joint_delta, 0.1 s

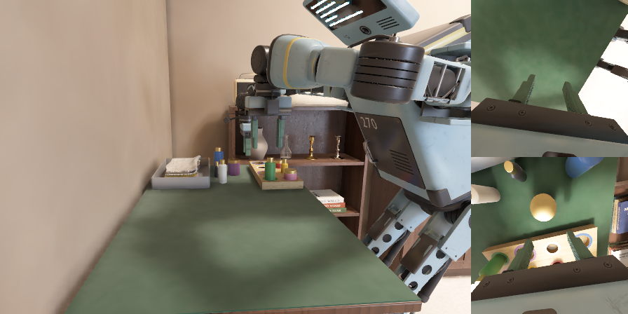R joints 129 56 -114 104 93 -75 47, 495 -316 102, -1 0 -100, 0 -100 0, 67. L joints 119 35 -82 102 -86 98 -17, 498 153 212, 0 0 -100, -99 -10 0, 55. Torso joints 406. Base. Camera 643 916 338, -8 -98 -21, -100 8 0

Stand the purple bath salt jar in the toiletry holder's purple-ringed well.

R485456498417518512459500 L494500497499497496499500 T503 B500500500
